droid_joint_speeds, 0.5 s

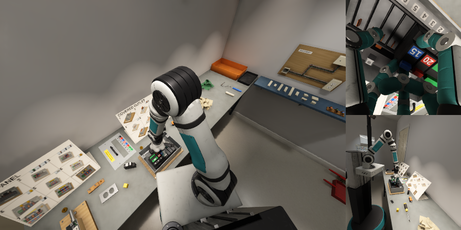R joints -32 29 135 -2 14 -70, 367 187 110, 3 1 -100, -23 97 0, 47, tips 0 -61 147, 44 -15 146, -12 -17 93, -6 11 148, -12 -6 148. Torso joints 831. Base. Camera 12 168 922, 62 -15 -77, -23 -97 0

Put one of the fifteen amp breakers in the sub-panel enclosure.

[0.00, -0.16, 0.04, 0.02, 0.11, -0.01, 0.71, 0.000, 0.000, 0.000, 0.000, 0.000, 0.000, 0.000, 0.000, 0.000, 0.000, 0.000, 0.000, 0.000, 0.000, 0.000, 0.001, 0.000, 0.000, 0.000]
